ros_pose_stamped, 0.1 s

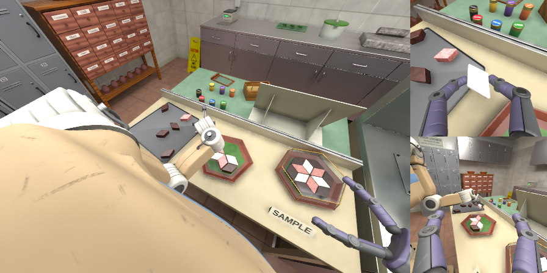R 326 -110 299, 17 98 -7, 98 -17 -2, 126, tips 0 -74 146, 0 74 147. L 439 421 78, 49 54 -68, 74 -68 0, 36, tips 0 25 146, 0 -27 146. Base. Head 44 52. Camera 69 51 631, 44 43 -79, 69 -72 0
right_pose: {position: {x: 0.3256, y: -0.1098, z: 0.2991}, orientation: {x: -0.565, y: -0.464, z: -0.517, w: 0.445}}
right_gripper: {position: 0.1261}
right_thumb: {thumb_x: 0.0000, thumb_y: -0.0744, thumb_z: 0.1461}
right_index: {index_x: 0.0000, index_y: 0.0736, index_z: 0.1467}
left_pose: {position: {x: 0.4385, y: 0.4207, z: 0.0778}, orientation: {x: -0.840, y: -0.369, z: -0.365, w: 0.161}}
left_gripper: {position: 0.0360}
left_thumb: {thumb_x: 0.0000, thumb_y: 0.0255, thumb_z: 0.1460}
left_index: {index_x: 0.0000, index_y: -0.0271, index_z: 0.1462}
base: {forward: 0.0000, left: 0.0000, turn_left: 0.000}
head: {pan: 0.765, tilt: 0.909}

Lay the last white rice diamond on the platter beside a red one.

right_pose: {position: {x: 0.3258, y: -0.1097, z: 0.2993}, orientation: {x: -0.565, y: -0.464, z: -0.518, w: 0.444}}
left_pose: {position: {x: 0.4370, y: 0.3896, z: 0.0767}, orientation: {x: -0.867, y: -0.300, z: -0.376, w: 0.131}}
left_gripper: {position: 0.0213}
left_thumb: {thumb_x: 0.0000, thumb_y: 0.0211, thumb_z: 0.1451}
left_index: {index_x: 0.0000, index_y: -0.0203, index_z: 0.1447}
base: {forward: 0.0001, left: -0.0001, turn_left: 0.000}
